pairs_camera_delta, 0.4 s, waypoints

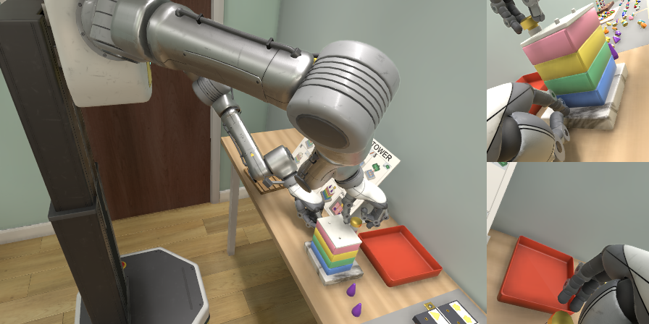R 299 150 826, -7 82 57, 99 11 -4, 40, tips 14 22 134, 26 79 136, 7 79 135, -11 44 70. L 197 210 991, 2 93 35, -82 -19 54, 0, tips 27 -85 102, 31 -118 131, 5 -44 71, -11 -41 63. Base. Camera 1550, 6 -81 -58

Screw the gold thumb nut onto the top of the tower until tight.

R: position x=-1 y=+0 z=+1 rotation rx=+3.6 ry=-38.8 rz=-27.4 grip=-1 thumb thumb_x=+0 thumb_y=+0 thumb_z=+0 index index_x=+0 index_y=+0 index_z=+0 middle middle_x=+0 middle_y=+0 middle_z=+0 ring ring_x=+0 ring_y=+0 ring_z=+1 | L: position x=-1 y=+3 z=+5 rotation rx=+1.1 ry=-0.7 rz=+0.7 thumb thumb_x=+0 thumb_y=+0 thumb_z=+1 index index_x=-2 index_y=+11 index_z=+4 middle middle_x=+0 middle_y=+0 middle_z=-1 ring ring_x=+0 ring_y=+0 ring_z=+0 | base forward=+0 left=+0 turn_left=+0.0
